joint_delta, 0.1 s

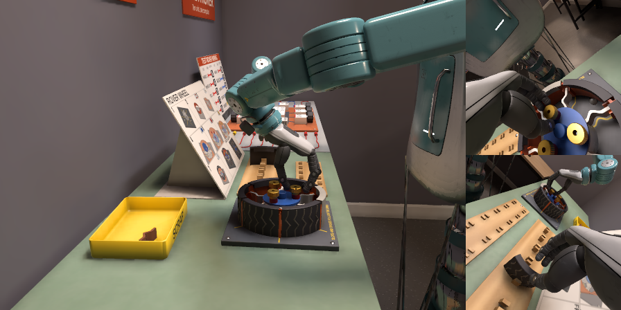R joints 51 46 -33 64 92 -91 -86, 493 -358 93, 0 0 -100, 1 100 0, 24, tips 15 27 125, 24 66 125, 7 66 125. L joints 83 9 -102 67 117 -89 -119, 402 48 78, 1 -1 -100, 99 11 1, 24, tips 11 -29 123, 23 -69 126, 6 -68 125. Torso joints 341. Base. Camera 421 888 387, 13 -95 -27, -99 -13 -2

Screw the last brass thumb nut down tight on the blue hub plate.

R500501501502500499501499t500500500i500500500m500500500 L491606517610515661732504t505505501i500500500m500500500 B500500500
